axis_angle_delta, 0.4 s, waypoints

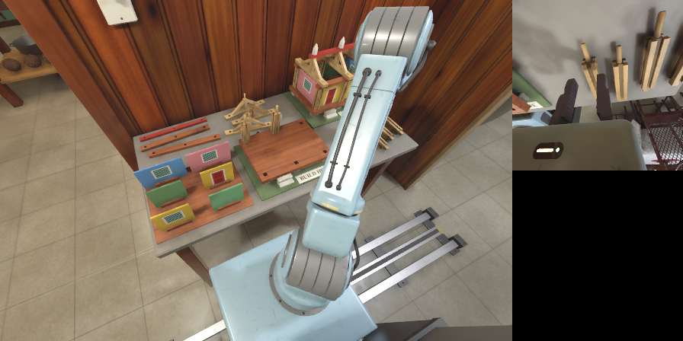R 393 -452 48, 4 0 -100, -1 -100 0, 30. Base. Camera 6 154 610, 53 -24 -81, -42 -91 0

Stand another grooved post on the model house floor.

position: -0.2 -0.1 -3.7; rotation: 0.11 0.99 0.01 1.9
base: 0.0 0.0 0.0
